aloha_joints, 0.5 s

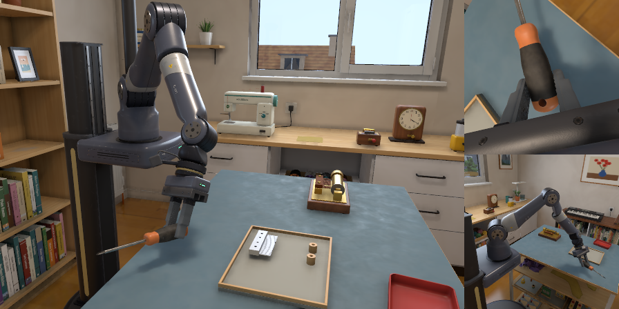R joints 41 61 75 -47 34 -64, 439 -455 61, -5 -51 -86, -87 44 -21, 33. Torso joints 580. Base. Camera 779 -1085 422, -31 92 -26, 95 32 2
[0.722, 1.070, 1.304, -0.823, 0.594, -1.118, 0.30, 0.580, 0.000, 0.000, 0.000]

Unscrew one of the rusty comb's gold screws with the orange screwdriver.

[0.596, 1.055, 1.357, -1.220, 0.809, 0.172, 0.25, 0.580, 0.000, 0.000, 0.000]
